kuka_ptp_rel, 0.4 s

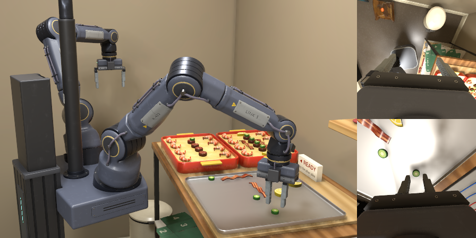R joints 68 30 34 84 -37 62 -49, 378 -559 57, 0 0 -100, 43 -90 0, 33. L joints -10 -7 -31 95 -23 84 54, 310 431 265, 0 0 -100, 96 -27 0, 110. Torso joints 518. Base. Camera -488 -1331 601, 54 80 -25, 83 -56 0

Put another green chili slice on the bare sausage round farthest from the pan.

R: PTP_REL {A1 -0.17, A2 -0.11, A3 -0.01, A4 0.25, A5 -0.01, A6 -0.07, A7 0.27}
